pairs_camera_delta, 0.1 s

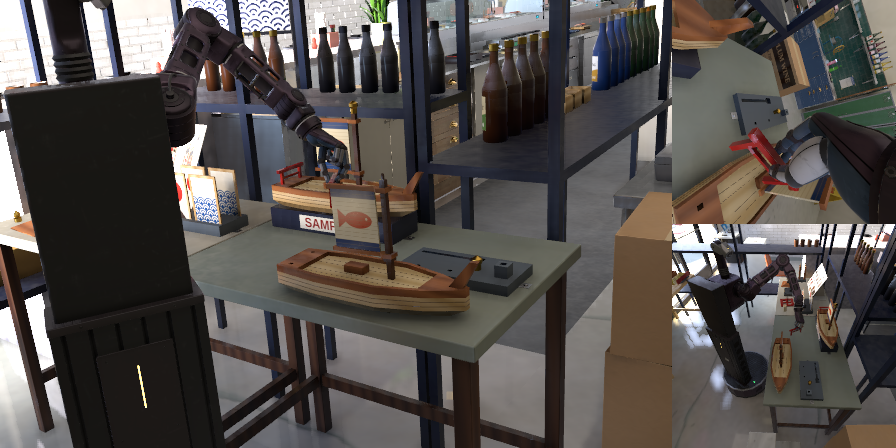R -4 -106 1636, 3 100 -7, 99 -4 -16, 8, tips 12 26 105, 20 46 106, 6 47 105, -8 36 47, -18 35 43. Base. Camera 629, -8 -95 -30

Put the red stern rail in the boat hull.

position x=-36 y=+26 z=-7 rotation rx=+0.6 ry=+10.3 rz=+3.8 grip=-8 thumb thumb_x=+1 thumb_y=+11 thumb_z=-4 index index_x=-1 index_y=-6 index_z=-2 middle middle_x=-1 middle_y=-4 middle_z=-2 ring ring_x=+0 ring_y=-1 ring_z=+1 little little_x=+0 little_y=+0 little_z=+0 | base forward=+0 left=+0 turn_left=+0.0
